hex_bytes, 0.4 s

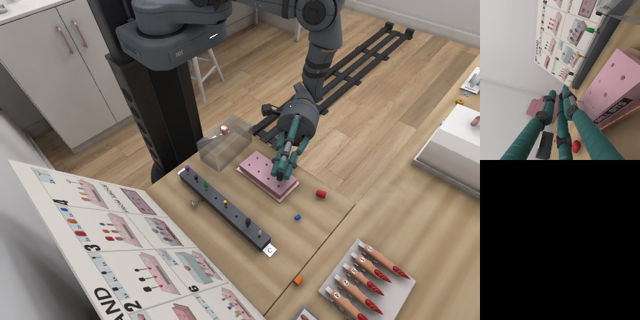R 72 501 372, -35 0 -94, -81 51 30, 17. Base. Camera 577, -3 78 63, 100 4 0

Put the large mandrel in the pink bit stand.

79E8367FF7F07E780EEE0800800800
